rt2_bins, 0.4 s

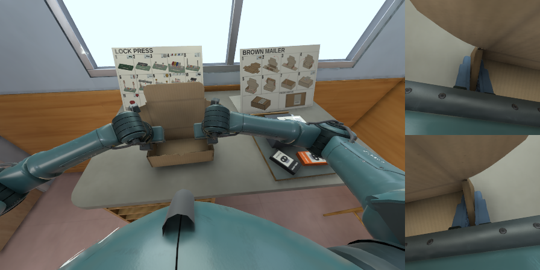R 477 -78 43, 54 -1 -84, 0 -100 1, 9. L 481 132 40, 55 0 -84, 1 -100 0, 9. Base. Head -7 46. Camera 111 -11 434, 69 -8 -72, -12 -99 0

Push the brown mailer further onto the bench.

0 128 128 128 128 128 128 239 128 128 128 128 128 128 240 126 129 128 128 128
